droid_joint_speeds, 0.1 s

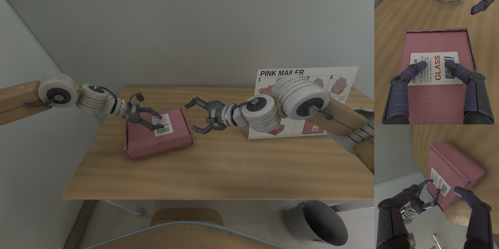R joints 72 30 -63 124 -62 -35 -58, 434 -16 164, 51 64 -57, -52 -30 -80, 66, tips 0 -41 146, 0 41 146. L joints 85 47 -87 102 -42 9 164, 464 116 106, 22 -71 -67, -96 -30 0, 34, tips 0 24 147, 0 -27 148. Torso joints 437. Base. Head 0 49. Camera 105 1 503, 65 0 -76, 0 -100 0

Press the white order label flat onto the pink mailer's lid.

[0.01, 0.26, 0.14, 0.03, 0.01, 0.32, -0.14, 0.48, 0.000, 0.000, 0.000, 0.000, 0.000, 0.000, -0.14, 0.01, -0.03, 0.03, 0.09, -0.09, -0.08, 0.76, 0.000, 0.000, 0.000, 0.000, 0.000, 0.000, 0.000, 0.000, 0.000, 0.00, 0.00, 0.00]
